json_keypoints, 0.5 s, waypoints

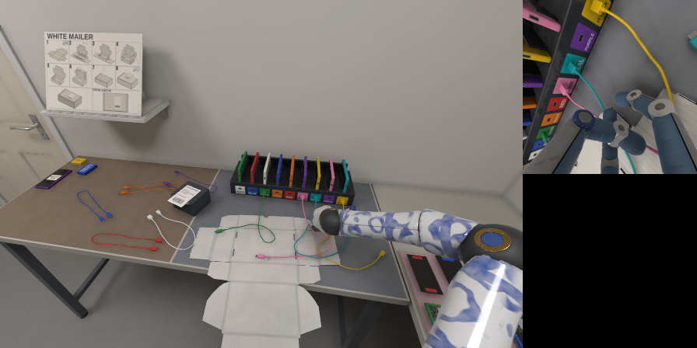R 675 41 56, 72 -1 -69, -69 2 -72, 23, tips 0 29 103, 13 8 146, -13 8 147. Base. Camera 26 166 721, 79 13 -60, 17 -99 0
{"arm": {"points": [588.0, 42.2, 139.0, 689.7, 40.9, 71.7, 659.8, 41.7, 40.4], "thumb": [0.0, 28.5, 102.5], "index": [13.1, 8.0, 146.1], "middle": [-13.1, 7.5, 146.7]}, "base": [0.0, 0.0, 0.000]}

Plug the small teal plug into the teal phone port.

{"arm": {"points": [526.5, -29.6, 144.2, 613.7, -55.8, 63.0, 581.0, -46.0, 36.3], "thumb": [0.0, 28.4, 102.6], "index": [13.0, 7.9, 146.2], "middle": [-13.6, 7.1, 146.6]}, "base": [0.2, 0.0, 0.000]}
